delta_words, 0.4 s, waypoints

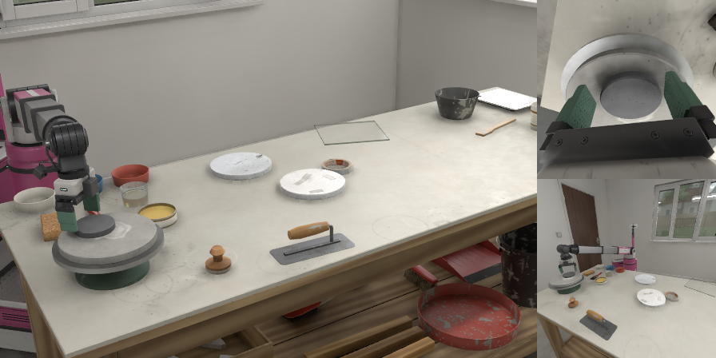R -456 691 1442, 0 100 1, 27 0 96, 94. Camera 822, -2 39 92, 100 4 0

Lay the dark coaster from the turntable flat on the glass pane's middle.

R down 10 away 1
